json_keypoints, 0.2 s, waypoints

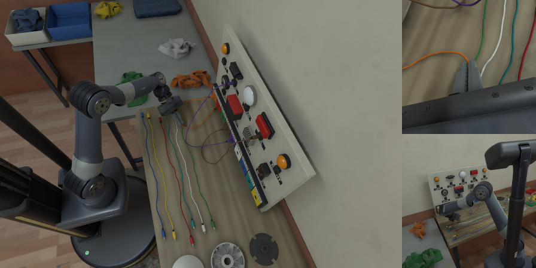R 492 197 40, 33 -58 -75, -87 -49 0, 2. Base. Camera 394 -395 925, 17 49 -86, 96 -27 4
{"arm": {"points": [452.5, 266.4, 129.2, 501.5, 202.4, 39.7, 481.9, 191.4, 39.6]}, "base": [0.0, 0.0, 0.000]}

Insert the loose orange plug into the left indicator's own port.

{"arm": {"points": [424.7, 290.3, 127.8, 466.1, 221.2, 38.3, 447.8, 213.2, 38.3]}, "base": [0.1, 0.0, 0.000]}
